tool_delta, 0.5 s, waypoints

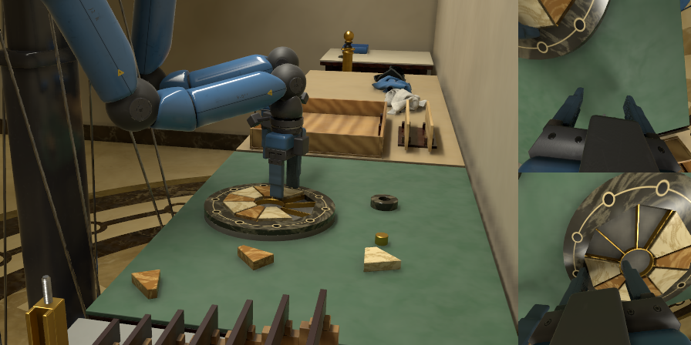R 60 443 1262, 0 100 0, -50 0 -87, 64. L 56 430 1440, 0 100 0, -67 0 75, 75. Base. Camera 487, 0 31 95, 100 -1 0

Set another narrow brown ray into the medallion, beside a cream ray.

R496684487499500459511 L611403500 B500500500
